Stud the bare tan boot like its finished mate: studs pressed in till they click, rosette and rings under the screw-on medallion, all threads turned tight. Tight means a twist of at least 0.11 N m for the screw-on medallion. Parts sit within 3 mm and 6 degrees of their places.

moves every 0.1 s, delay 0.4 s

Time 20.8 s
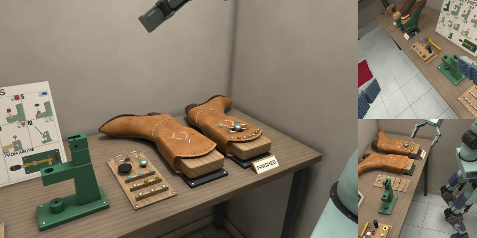C525 R484512372420559489492508599138e617463337

hold
B501502499
B502507498
B505514495
B507521493
B509527491
B510531490
B511533489
B511533488
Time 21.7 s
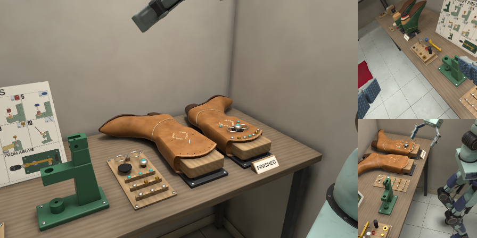C525 R481512371420559490493508599138e615463335

B511532489
B510529490
B509525491
B507520493
B505514495
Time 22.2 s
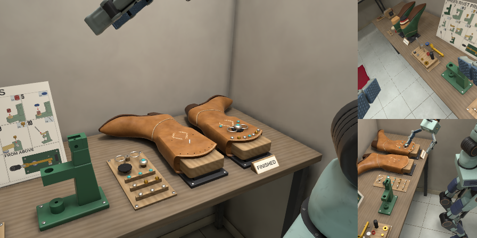C525 R467512366420559493497508600138e600463325

B502507498
hold
hold
hold
hold
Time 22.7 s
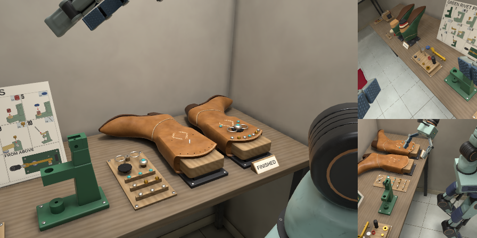C525 R457512363420559495500508600138e588463318

hold
R500501500
R498503500501499499500
R496507499501498498500
R494513499502497497500
R492518499502496496500
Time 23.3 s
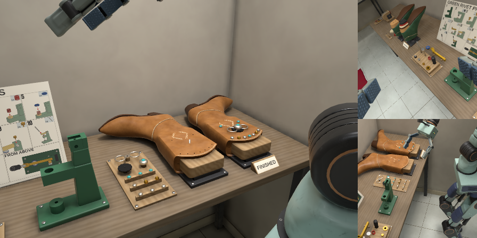C525 R458512363420559495500508600138e587463318

R490523498503495495500e480493505
R489528497504494494500e476492506
R488533496504492493500e472492509
R488537495504490493500e468493511
R488542494504490492500
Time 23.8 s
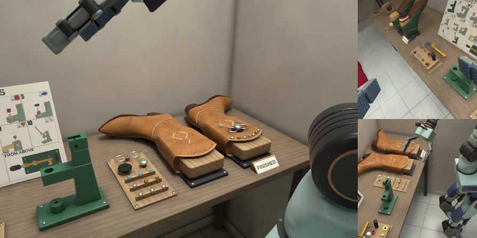C525 R455519362423564493495505600138e583461320

R490546492505489491500
R491550492505487491500
R484544507503496495500
R472525540500517502500
R469512569499532507500
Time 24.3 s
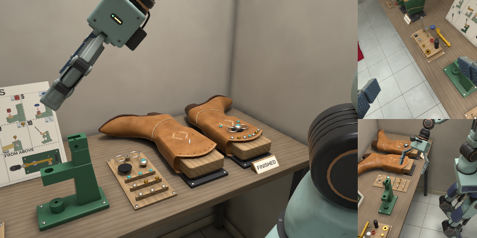C525 R448539359435574486478499598138e567457325

R477509584498538509500e474503517
R489513594498543508500e476505523
R505518604497548507500e478507529
R522522599496546506500e483508530
R538525589496545504500e488509532
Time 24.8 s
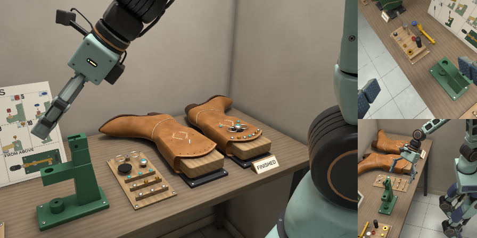C525 R437555378434575501499498600138e546457333

R554530582495546501500e492510535
R566533571494546499500e497511535
R575536556493545498500e502512536
R581538541492544497500e506513536
R555531517488540505500e508511528
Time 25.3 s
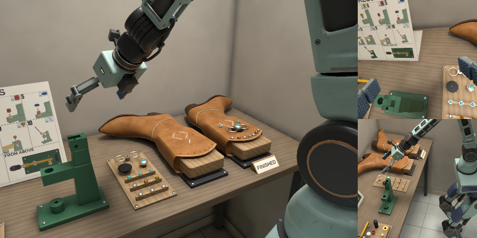C525 R447568427449572547572507569138e535461349

R518520494484536515500e508508519
R494511483484533520500e507505514
R487508481484531520500e507505512
R486507482484528518500e508505511
R485504482485525517500e508505510
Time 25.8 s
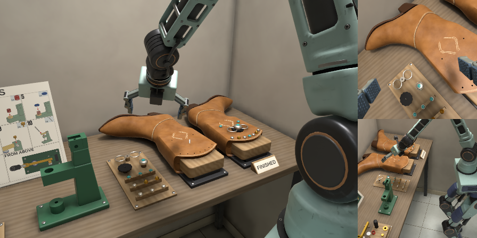C525 R481587447489582556599516495138e537467367

R486502483486522515500e508503509
R487500486488519512500e507503508
R488499488489516510500
R491499490491512508500
R493498492493509506500
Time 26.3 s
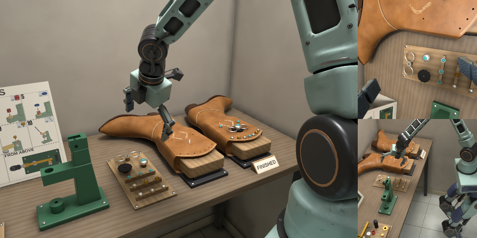C525 R474590437485591538570537439138e541470373

R495499495496506504500
hold
R499500499499500500500
hold
R500500501500500500500
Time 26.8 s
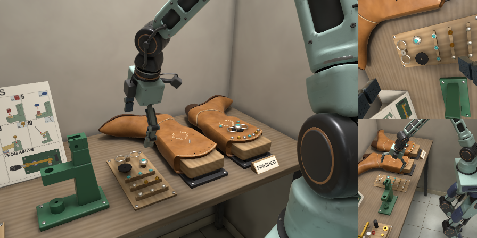C525 R468590431478594527546534418138e543471376

hold
R501505500498500498460
R501517499493500494460
R501529498490500491460
R502538497489500490460
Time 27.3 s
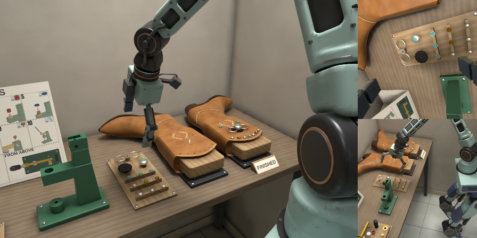C525 R468590431478594526545534417138e544471376

R503538497489500490460
R502531499489500491460
R501520500491500492460
R501509500496500496460
R500502499499500499465
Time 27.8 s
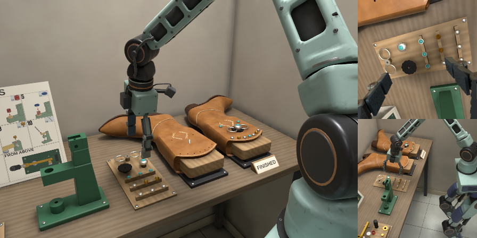C525 R469603430491599511548514413095e539480387

hold
hold
hold
R499522500
R497541501
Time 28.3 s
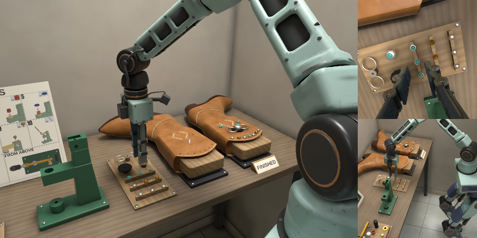C525 R469610430500600500549500413024e534491396

R496537500
R498519500
R500507500
R501503500
hold
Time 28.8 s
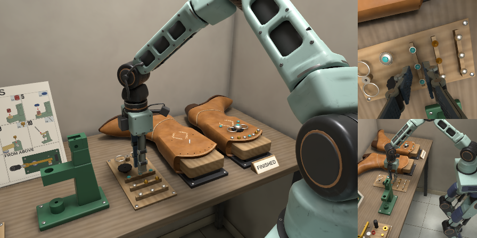C525 R469622430500600500549500413023e531495399

hold
hold
R500500500500500500476
hold
hold
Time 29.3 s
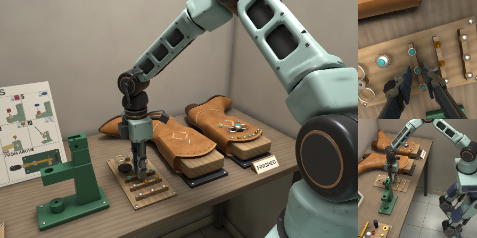C525 R469625430500600501549500413023e529498400

hold
hold
hold
R500494500
R500484500e507493498
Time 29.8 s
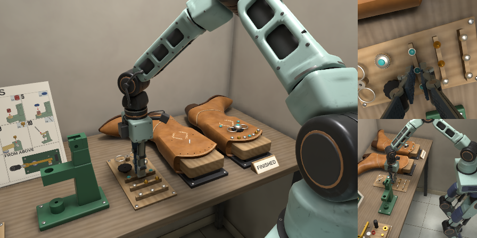C525 R469625430500600501549500413012e529498400

R500472501
R501461501
R506458506
R514462517
R521476527
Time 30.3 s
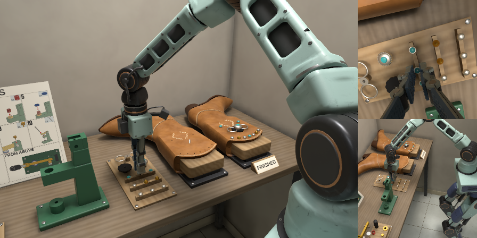C525 R468620430500600501549501413011e530497399

R527489535
R529498537
R529500539
R528501536
R525502531
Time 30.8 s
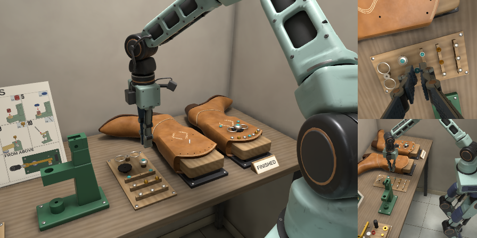C525 R475602439500600501549501413011e539489396

R518505523
R511509515
R504510506
R501505502
hold
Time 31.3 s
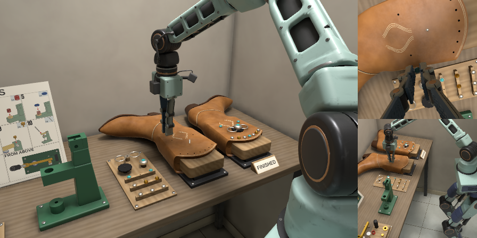C525 R490603457500600500549500413012e547494401

hold
hold
R501507501
R501514501
R501512501
R500505500
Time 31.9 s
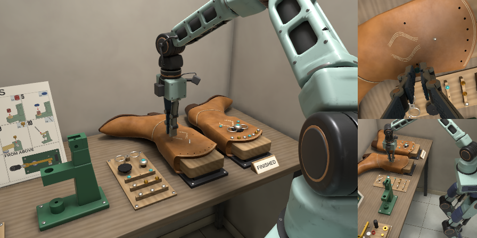C525 R492606460500600500549500413012e547497403

hold
R501501500
hold
R500501501
R499502501
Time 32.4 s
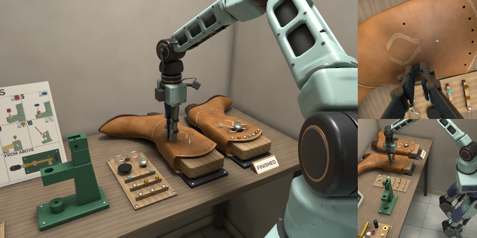C525 R492610460500600500549500413012e547499404

R500504500
R500503500
hold
hold
R500501500500500500510
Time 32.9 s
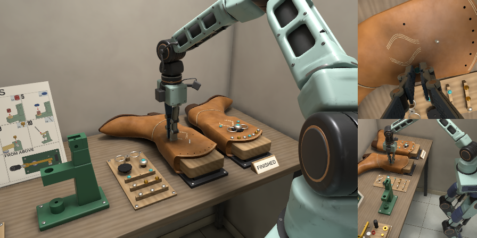C525 R492610460500600500549500413012e547499405

R500501500500500500507
hold
hold
R500498500
R500493500
R500491500500500500481
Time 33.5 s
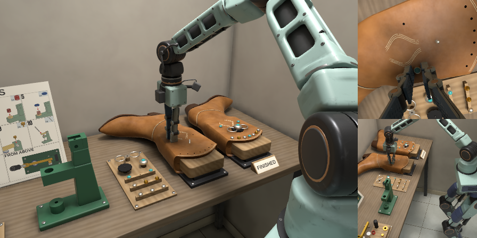C525 R492611460500600500549500413019e547499405

hold
hold
hold
R500505500
R500513500
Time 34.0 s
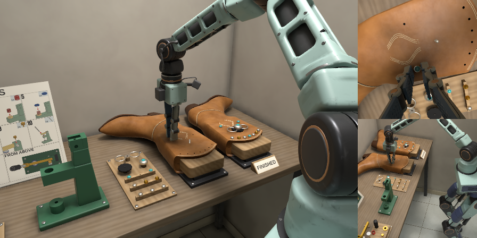C525 R492609460500600500549500413013e547498404

R500517500
R500516500
R499517500
hold
hold
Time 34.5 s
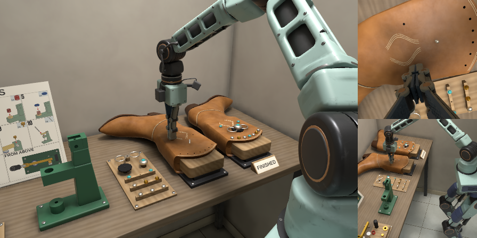C525 R492611460500600500549500413000e547499405

R500502500
R499488497499500500518
R498480482
R497481465
R495490455e505474481
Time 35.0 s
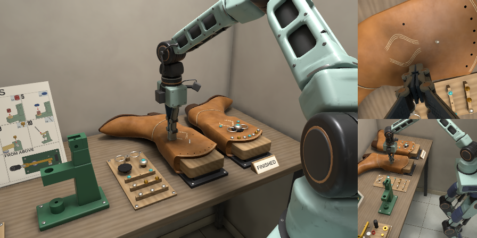C525 R492611460500600501549501413000e546500405

R494497452
R495500451
R495501450
R495504451
R495509453
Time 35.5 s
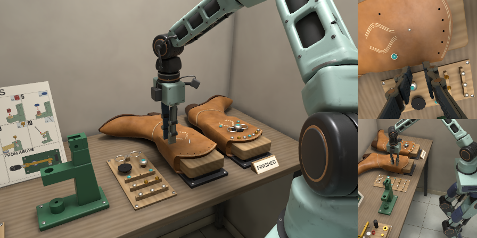C525 R490604445500600501549501413024e549489398

R496523464
R498535477
R499535489
R499526496
R500514500
